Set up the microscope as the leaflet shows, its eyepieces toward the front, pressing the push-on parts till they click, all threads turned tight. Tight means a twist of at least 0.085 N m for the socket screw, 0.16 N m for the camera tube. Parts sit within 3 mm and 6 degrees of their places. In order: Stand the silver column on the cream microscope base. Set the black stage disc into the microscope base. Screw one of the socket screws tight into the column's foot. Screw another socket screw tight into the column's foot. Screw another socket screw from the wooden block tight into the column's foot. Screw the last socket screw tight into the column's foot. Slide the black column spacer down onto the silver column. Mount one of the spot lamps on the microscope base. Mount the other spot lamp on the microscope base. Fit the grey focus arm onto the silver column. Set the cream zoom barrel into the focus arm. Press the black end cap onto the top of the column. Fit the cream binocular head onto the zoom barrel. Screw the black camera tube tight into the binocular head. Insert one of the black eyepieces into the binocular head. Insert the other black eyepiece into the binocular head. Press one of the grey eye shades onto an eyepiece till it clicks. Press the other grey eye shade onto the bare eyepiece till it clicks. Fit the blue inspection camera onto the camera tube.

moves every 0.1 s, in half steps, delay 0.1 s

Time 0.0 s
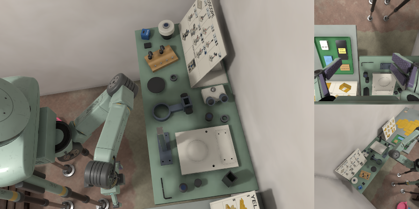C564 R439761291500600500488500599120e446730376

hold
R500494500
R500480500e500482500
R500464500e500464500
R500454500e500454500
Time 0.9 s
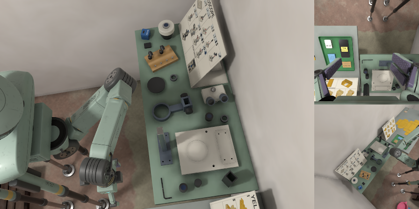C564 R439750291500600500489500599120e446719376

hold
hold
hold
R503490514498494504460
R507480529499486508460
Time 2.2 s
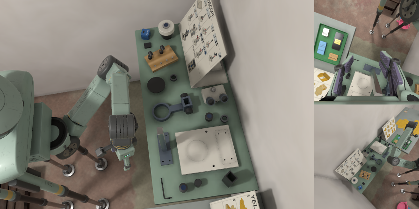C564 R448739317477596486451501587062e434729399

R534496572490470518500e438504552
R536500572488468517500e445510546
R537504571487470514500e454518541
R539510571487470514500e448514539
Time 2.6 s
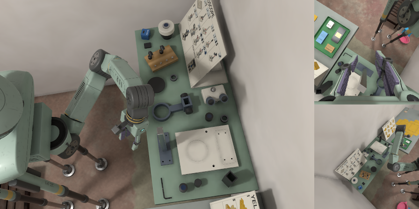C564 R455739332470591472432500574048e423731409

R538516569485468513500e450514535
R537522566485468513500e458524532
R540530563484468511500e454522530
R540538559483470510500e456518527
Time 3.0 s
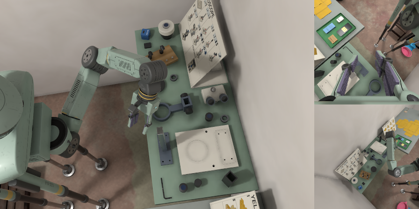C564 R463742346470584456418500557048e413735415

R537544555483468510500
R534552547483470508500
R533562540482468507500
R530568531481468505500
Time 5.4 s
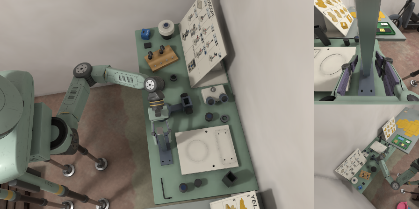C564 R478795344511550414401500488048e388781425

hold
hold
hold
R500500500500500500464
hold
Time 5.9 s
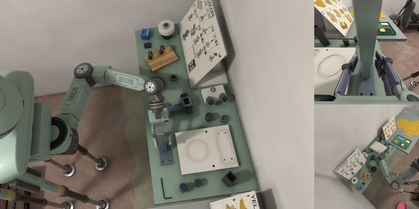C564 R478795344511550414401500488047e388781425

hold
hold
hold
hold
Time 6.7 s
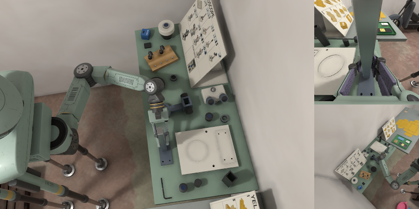C564 R478795344511550414401500488024e388781425

hold
hold
R500490500
R502476501
R515454500
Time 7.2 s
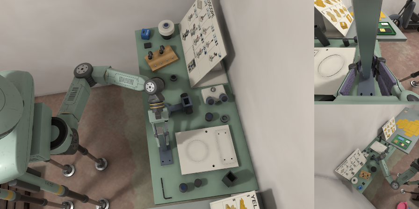C564 R479794344510550414401500488024e388781425

R528440501
R539444502
R541460500
R529478499
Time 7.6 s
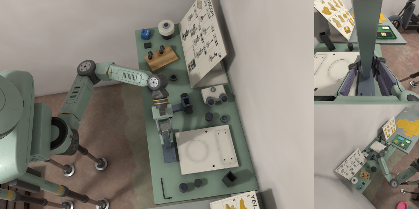C564 R486784344510550414401500488024e396775425

hold
hold
hold
R499496502
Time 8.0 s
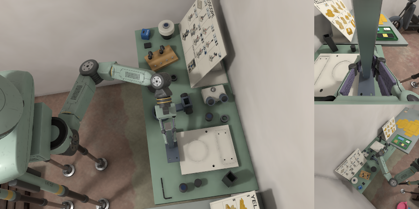C564 R487783344511550414401500488024e397774425

R504496502
R522492501
R543488501
R574484501e566476483
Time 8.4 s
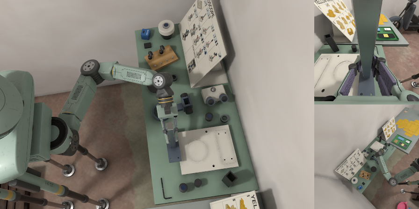C564 R491783344510550414401500488024e402774424

R596482500
R607484499
R609488500
R609494500
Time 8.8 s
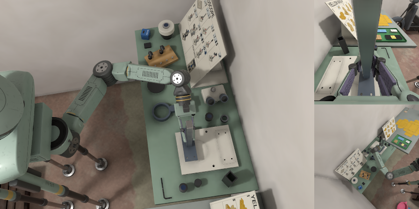C564 R512780344510550414401500489024e420769417

R609496500
R609500500
R607504499
R601514498
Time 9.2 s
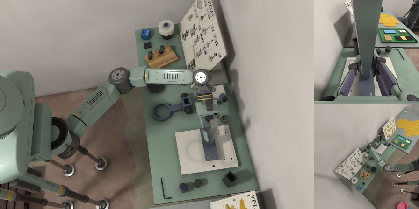C564 R538782344510550414401500489024e440766402

R588522499
R558526501
R528522501
R508512501
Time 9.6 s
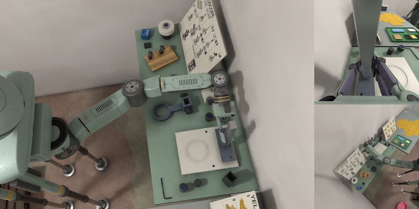C564 R548787343510550414401500488024e452766389

R501500503500500500500
hold
hold
hold
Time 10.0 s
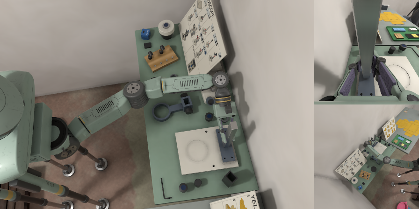C564 R548787343510550414401500488024e452766388

hold
hold
R497494501
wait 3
R507494499500500509500
R512496498502498516500
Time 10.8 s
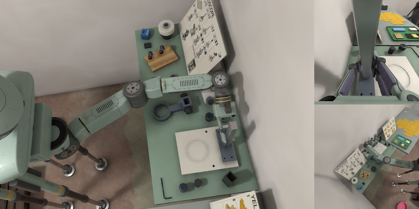C564 R548787344510550414401499488024e453765387

R511498496503498514500
R503504497
R500500496
R499498493498500499500
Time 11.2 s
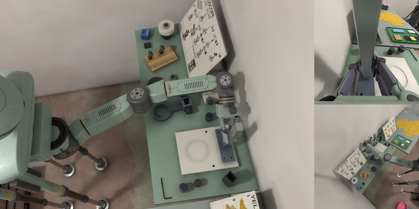C564 R550788343507552415401492487024e456764381

R499498497496500500500
R500500504494500499500
R504500506
R509498504496500498500
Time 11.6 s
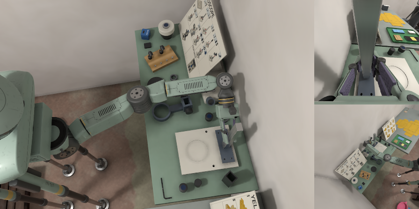C564 R550789343507550414401491487024e457765380

R499496502500500491500
R487498499502500481500
R484500502499500482500
R488500502
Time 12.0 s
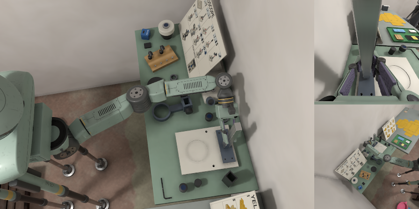C564 R549789343510550414401498487024e452767388

R493498501
hold
hold
hold
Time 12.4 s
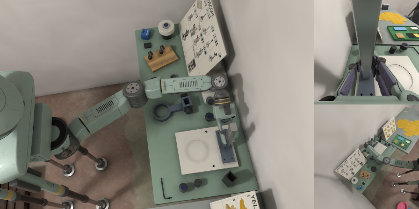C564 R548790343511549414401500487024e451768389

R497500501500500500512
hold
hold
R500502500
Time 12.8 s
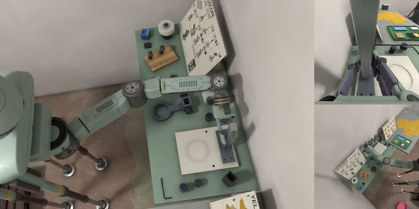C564 R548789343511549414401501487034e451768390

hold
hold
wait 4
R502502501
hold
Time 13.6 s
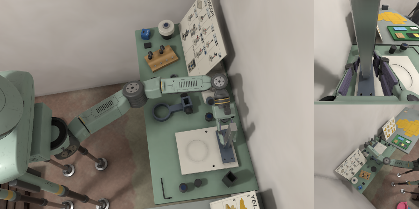C564 R548790343511549414401500487036e451768389

hold
hold
R499492513
R497484527
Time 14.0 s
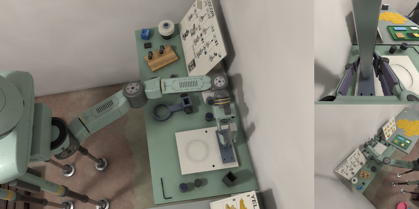C564 R548790344511549414401500487036e451768389

R494474543
R489468554502502501540
R478462560508508501540
R465462557514516502540
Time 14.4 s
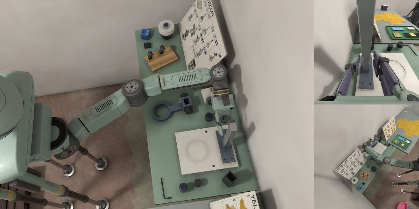C564 R545782356508552415400500491045e452763389

R448472560522522501540
R436488562524524500540
R427502567526526500540
R426510566526526500540e467472540
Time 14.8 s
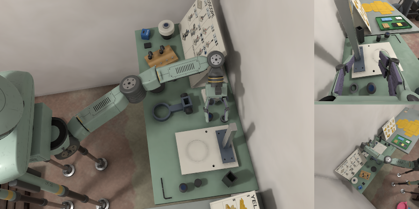C564 R533780367497564423400501505076e449756392

R425516568527528499540e461474544
R427516567526528496535e457480544
R427520568527528494500
R429520567527526494500
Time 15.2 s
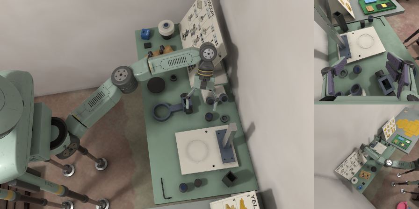C564 R518783381486577438403501524111e440751402

R429522567527526494500e443476545
R429524567526528491500e440466544
R432524566524528491500
R429526567524526491500
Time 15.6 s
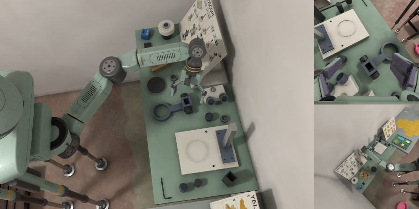C564 R504788395481588457409501542119e427746411

R430528566524526489500
R432528566523526486500
R433528565522526485500
R432530566522526485500
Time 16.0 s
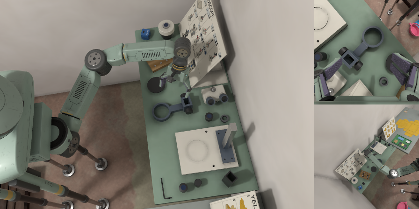C564 R490794408483595475419501558119e410744419

R435532565522526485500
R435534565520526485500
R436538562519526482500
R439540561517526481500
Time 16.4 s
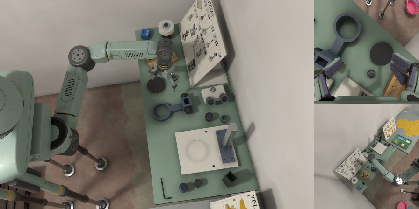C564 R474803423494600494433500574119e390746425

R454536545513520486500
R469532532509514489500
R485518515505508493500
hold
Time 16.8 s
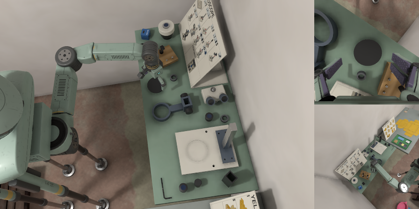C564 R469808429500600500440500580119e378749427

hold
hold
R500514500
R499528502
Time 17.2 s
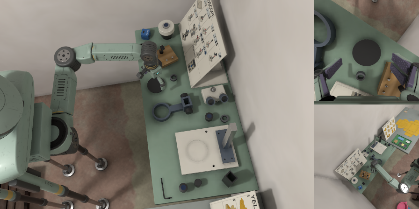C564 R469808429500600500440500580119e378749427

R500542500
R500544500
R500536500
R500522500
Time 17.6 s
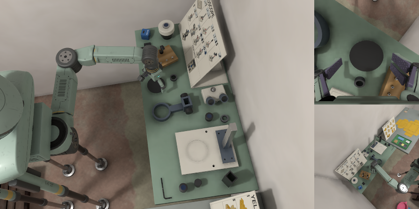C564 R469817429500600500440500580119e378753427

R500510500
hold
hold
R500498500500500500464
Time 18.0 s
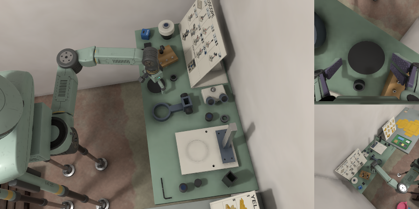C564 R469818429500600500440500580119e378754427

hold
hold
hold
hold
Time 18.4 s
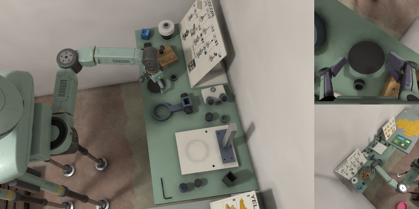C564 R469818429500600500440500580095e378754427

hold
hold
hold
hold
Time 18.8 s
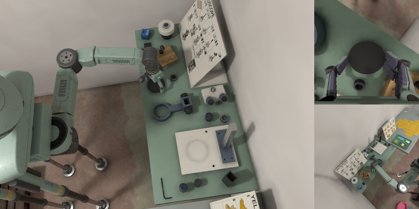C564 R469818429500600500440500580093e378754427

hold
hold
hold
R500490500
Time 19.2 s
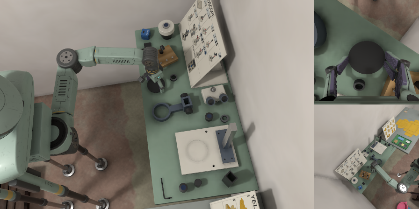C564 R469818429500600500440500580093e378754427

R501474498
R507448488
R515432471
R528428447
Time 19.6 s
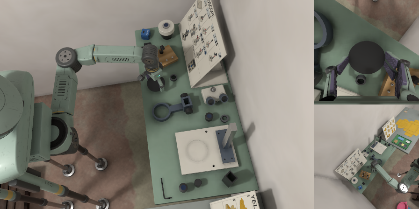C564 R470809426500600500440500580093e379749427

R537438429
R546452413
R550464406
R552474400
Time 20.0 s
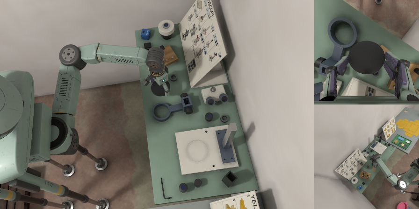C564 R480797407500600500440500580093e390742424

R551482402
R552486400
R553490399
R553496399e574482469
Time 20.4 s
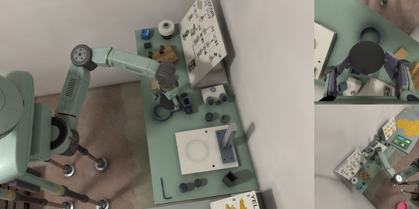C564 R491795386500600500440500580093e405739420

R553500399e579486464
R552502400500498500500
R552506400
R552512400
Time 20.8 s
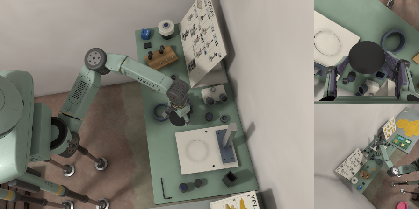C564 R502795365499600500440499580093e422737412

R551518402
R551526402
R550534406
R542550418
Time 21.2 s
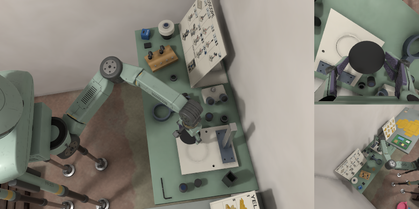C564 R511800348499600500440499580093e438740400

R532560437
R519556462
R509540484
R503520497
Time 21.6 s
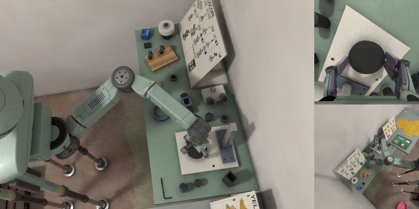C564 R516811339500600500440500580093e445745395

R500508500
hold
hold
R500502500
R500508500
